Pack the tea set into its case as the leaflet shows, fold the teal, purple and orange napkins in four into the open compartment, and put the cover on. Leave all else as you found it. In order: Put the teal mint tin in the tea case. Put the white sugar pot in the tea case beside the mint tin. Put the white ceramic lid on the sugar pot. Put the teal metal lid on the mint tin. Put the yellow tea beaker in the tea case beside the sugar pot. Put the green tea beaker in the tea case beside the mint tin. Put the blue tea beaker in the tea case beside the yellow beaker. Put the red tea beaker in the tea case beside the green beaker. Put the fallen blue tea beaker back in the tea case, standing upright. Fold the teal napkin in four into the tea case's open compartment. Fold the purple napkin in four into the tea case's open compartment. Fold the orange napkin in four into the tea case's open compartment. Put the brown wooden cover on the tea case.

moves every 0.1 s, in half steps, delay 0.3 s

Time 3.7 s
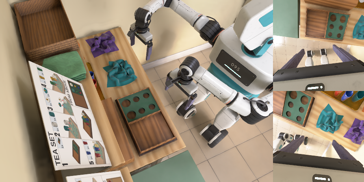C560 R512748461500600500437500577128e549702522 L556738378500600500437500577128e617688339

hold
R500500497 L503502497
R500502492499500501500 L509502492
R502506482496498504500 L520506483499498501500
R505510470494498506500 L530510473497496503500
R506512458493498510500 L541514462497494503500
R506516446490496513500 L553516451497494503500
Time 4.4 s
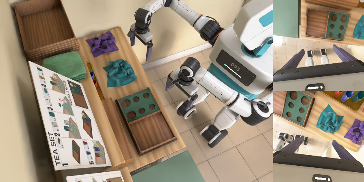C560 R512749459499600499437500577128e549702522 L557738377500600500436500577128e618688338

R506518441487496513500 L560518444496494504500
R506518438487496513500e490506490 L563520441496494504500
R506518435487494513500e487502484 L564520443496494504500
R508520436487494513495 L564520443496492504493
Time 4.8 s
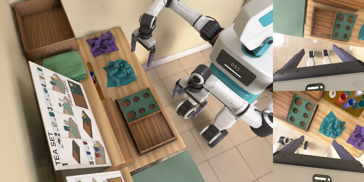C560 R513752450492599493435500576128e548702521 L567741368497600497433500575128e626689327

R508516436487496513500 L566520441494492503500
R506516438487496513489 L566520441494494503483
R508516439489496511500 L564522443496494501500
R509516444489496511494 L566522444496492501476
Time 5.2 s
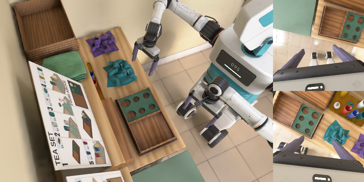C560 R514756436483597484432500573128e546702519 L581746356492599493429499571128e640692313

R509514446490496510500 L568522447496492501500e582512470
R509514449490496510494 L571520450497494503491
R510512451490496507500 L571520450497494503500
R510512453490498507493e489484474 L571522450496494501491
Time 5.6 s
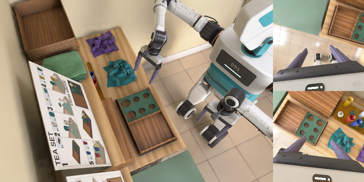C560 R516760423475594476430500571111e543699514 L595751343490599489426500567102e657696304

R509512455491498508500 L570522451497492500500
R509512455491498508494 L570522451497492500490
R509512455491496508500 L571520450496494501500
R510512453491496508494 L573520451496494501491
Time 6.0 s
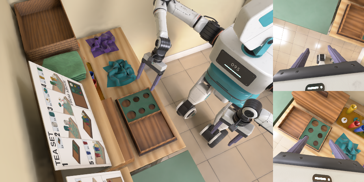C560 R518762412470590469429500570098e540696509 L611755332488598487423500564084e677700299

R510512453491498506500 L573522451496492501500
R510510453491498506493 L571522450497492500490
R509510455491496508500 L571522450497494500500
R509512455491496508497 L570522451496494501496
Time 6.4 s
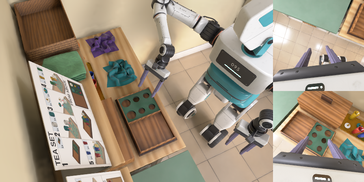C560 R520765402465586463427500568086e537694502 L626760321488598484420500559065e699706301

R510512453491498508500e486494457 L570520451496494501500
R509512455491498508500e488494456 L568520453496494501500
R509510460493496507500 L563518458496494501500
R507508468493498504500 L553516465499494501500e550512549
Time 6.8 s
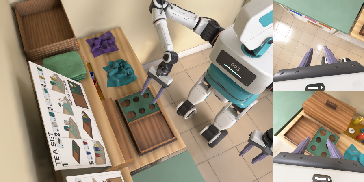C560 R522768392461582457426500567076e534693493 L642765311487597481417500555051e721711309

R504506476494498503500 L538512473499496501500e532512536
R503504483 L523508483
R501502493499500501500 L511502492499498499500
hold
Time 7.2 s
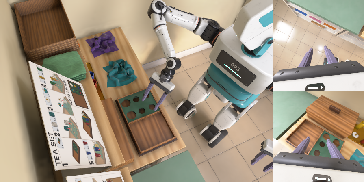C560 R524770384459577452425500566076e532693485 L655769302487597479415500552051e737713321

R500500500
hold
hold
B500500497
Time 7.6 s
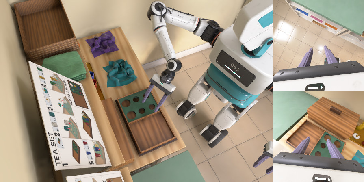C560 R524770382458577451424500565076e531694483 L657769300487597478414500551051e739714324

B500500491
B500500482
B500500472
L499500499 B500500463
R500500503 B500500455
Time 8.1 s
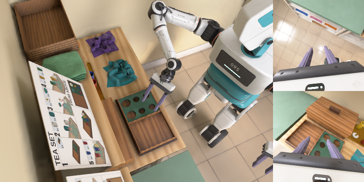C560 R523770385457577452426500567076e532694484 L654769300487597478415500553051e738714323

B500500448
L499500501 B500500441
B500500435
B500500430
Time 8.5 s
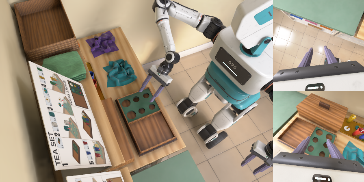C560 R519770401452577458434500575076e538694497 L639769301484597480422500562051e726714315

R499500501 B500500426
B500500422
B500500420
B500500419
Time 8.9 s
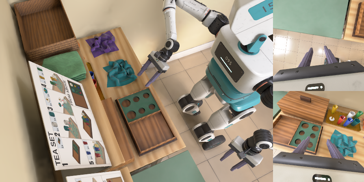C560 R515770428444577468450500587076e553694518 L613769307481597484436500577051e702714302

L499500501 B500500419
B500500419
B500500422
B500500425
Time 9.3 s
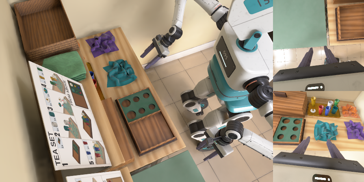C560 R519770462438577482473500596076e577694540 L584769320477597489457500590051e670714294

B500500429
B500500434
L501500499 B500500441
B500500448
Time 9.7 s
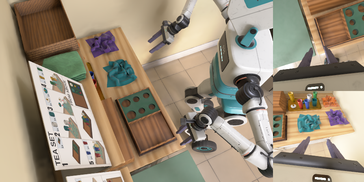C560 R530770492436577497496500600076e606694554 L560769339475597494479500598051e637714294

L500500497501500501500 B500500455
B500500463
R499500499 B500500471
B500500480
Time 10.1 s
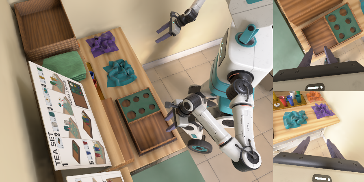C560 R543770513436577508513500599076e629694561 L546769357475597499496500600051e612714300

B500500490
R500500497 L501500499 B503500497
B512500500
B525500501
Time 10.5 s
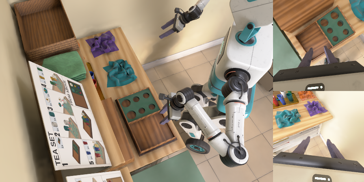C560 R549770521437577514521500598076e641694563 L540769365474597501504500600051e601714304

B538500500
B549500500
B556500500
B561500500
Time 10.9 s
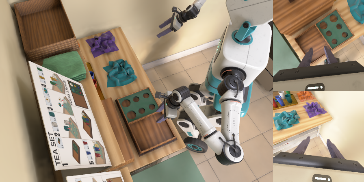C560 R543770523437576514521500598076e636694564 L534769368474597501504500600051e596714306

B562500500
B561500500
R500500500 B557500500
B550500500
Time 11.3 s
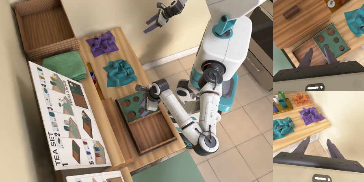C560 R520770533437577514521500598076e615694573 L511769377474597501504500600051e575714315

B540500500
B529500500
B516500500
B504500502
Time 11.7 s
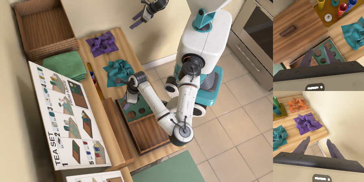C560 R497770542437577514521500598076e591694583 L488769387475597501504500600051e551714324

B499500509
B499500520
L499500499 B500500532
R497502500 B500500543
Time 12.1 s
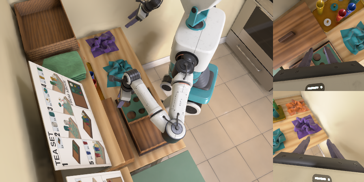C560 R492770544437577513521500598076e583694586 L483769388474597501504500600051e544714327

R499500499 B500500552
L501500499 B501500560
R499500499 B501500566
B500500572
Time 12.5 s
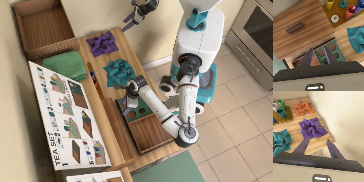C560 R483770532436577507510500599076e572694584 L491769376474597498493500600051e556714323

R501498499 L501500499 B500500576
R501498499 B500500578
R499500499500498500500 B500500578
B500500576
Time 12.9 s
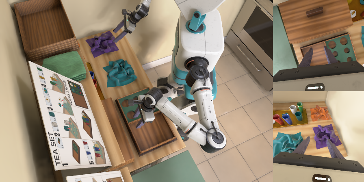C560 R469770507436577493490500599076e546694577 L509769356475597493473500596051e583714318

B500500573
B500500569
B500500563
R501498501 B500500555
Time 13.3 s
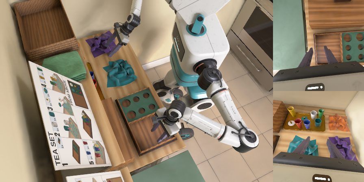C560 R460770476440577478466500594076e519694562 L535769339477597488451500587051e615714319

L499500501 B500500545
R500500503 B500500535
B500500525
B500500514
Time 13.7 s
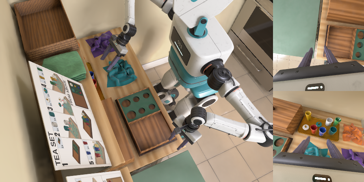C560 R458770450445577468450500586076e500694545 L557769330480597484436500577051e641714325

R500500503500502500500 L499500501
hold
R500500500
hold
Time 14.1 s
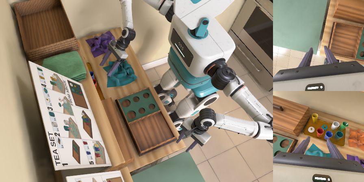C560 R459770442447577464444500583076e493694537 L565769327481597482431500572051e651714329

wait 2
R496502504
R490504507500500500497
R479508515500498500500
R467512521
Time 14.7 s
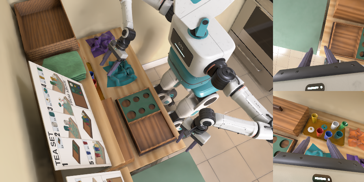C560 R459770442446577465445500583076e493694537 L564769328481597482431500572051e651714329

R457518528500496500500
R449522533500496500500
R444522538500496500500
R444522538500496500500e512528530
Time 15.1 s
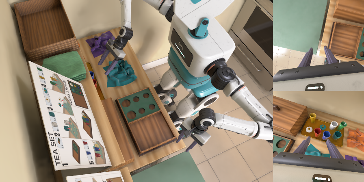C560 R454772445447577464444500583073e494696540 L564769328481597482431500572051e651714329

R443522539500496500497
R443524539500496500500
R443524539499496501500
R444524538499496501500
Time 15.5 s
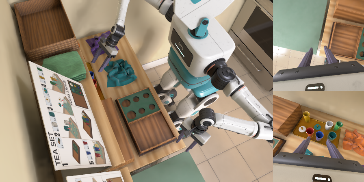C560 R443776453448577463441500581073e497700547 L564769328481597482431500572051e651714329

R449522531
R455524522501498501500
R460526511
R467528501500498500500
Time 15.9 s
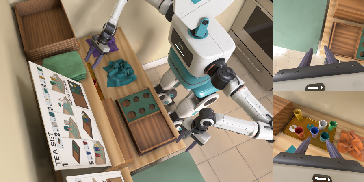C560 R431782461449577460439500579070e498704550 L564769328481597482431500572051e651714329

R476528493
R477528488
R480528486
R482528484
